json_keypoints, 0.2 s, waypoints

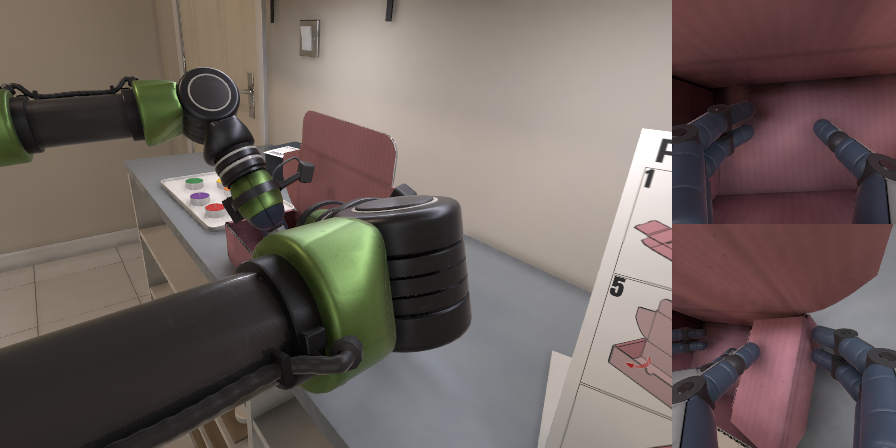R 537 -47 63, 56 42 -72, 22 -91 -36, 45, tips 0 -30 145, 12 32 146, -12 32 147. L 533 95 23, 43 -1 -90, -21 -97 -9, 53, tips 0 36 146, 12 -34 146, -12 -35 147. Base. Camera 277 -332 313, 56 71 -42, 80 -60 5
{"right": {"points": [470.0, -97.4, 148.9, 529.8, -17.6, 74.5, 544.0, -77.1, 51.0], "thumb": [0.0, -30.4, 145.4], "index": [11.5, 32.3, 146.2], "middle": [-11.5, 32.0, 146.8]}, "left": {"points": [482.1, 95.9, 131.9, 525.6, 58.9, 20.2, 541.0, 130.1, 26.6], "thumb": [0.0, 35.7, 145.6], "index": [11.5, -34.3, 146.2], "middle": [-11.5, -34.6, 146.7]}, "base": [0.0, 0.0, 0.000]}

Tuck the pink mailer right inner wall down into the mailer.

{"right": {"points": [467.1, -77.2, 147.7, 536.7, -19.4, 63.8, 543.5, -74.9, 50.9], "thumb": [0.0, -26.3, 144.8], "index": [11.5, 27.7, 146.2], "middle": [-11.5, 28.4, 146.0]}, "left": {"points": [480.8, 93.7, 120.8, 522.4, 57.1, 7.3, 539.3, 133.8, 16.2], "thumb": [0.0, 41.9, 146.9], "index": [11.5, -34.5, 146.1], "middle": [-11.5, -34.0, 146.7]}}
